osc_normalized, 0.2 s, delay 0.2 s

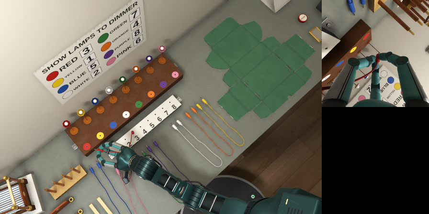R 658 -26 913, 95 1 -31, 31 17 94, 3, tips 0 -6 151, 16 9 152, -5 3 152. Base. Camera 352 89 2211, 13 -27 -96, -91 -41 0

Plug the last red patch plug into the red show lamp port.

[0.056, 0.011, -0.003, -0.280, 0.092, 0.253, 0.47, 0.000, 0.000, 0.000, 0.000, 0.000, 0.000, 0.000, 0.000, 0.000, 0.000, 0.000, 0.000]
